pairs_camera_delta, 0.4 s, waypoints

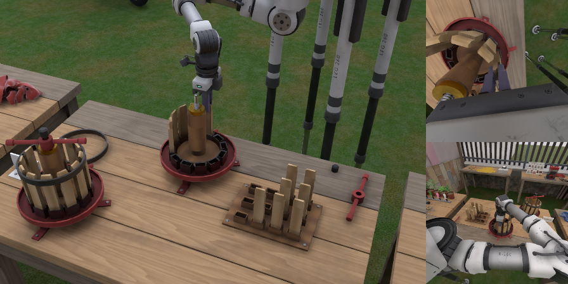R -18 -111 1476, 1 78 62, 40 -57 72, 8. Base. Camera 1016, -1 -78 -62

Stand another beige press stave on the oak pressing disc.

position x=+0 y=+0 z=+0 grip=+20 | base forward=+0 left=+0 turn_left=+0.0
